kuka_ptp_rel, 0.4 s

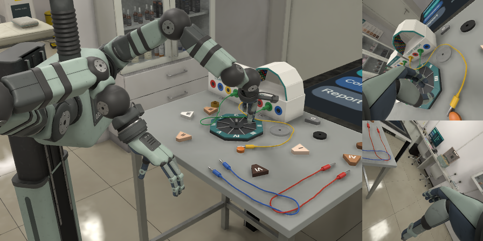R joints 170 61 41 144 80 -2 -2, 377 -304 200, 0 0 -100, 95 -30 0, 81, tips 13 -10 103, 18 89 104, 3 90 105, -11 90 102. L joints 126 -12 10 78 54 -44 61, 551 236 97, -6 -1 -100, -6 -100 1, 23, tips 13 -22 104, 20 -57 105, 5 -57 105, -8 -34 55. Torso joints 709. Base. Camera 579 -1019 718, -19 87 -45, 98 19 -3

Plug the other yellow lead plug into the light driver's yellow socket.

R: PTP_REL {A1 0.01, A2 -0.06, A3 0.04, A4 0.04, A5 -0.01, A6 -0.04, A7 0.08}
L: PTP_REL {A1 -8.15, A2 -7.08, A3 -6.42, A4 -15.93, A5 7.20, A6 -17.16, A7 4.79}
L: GRIP(22.9)
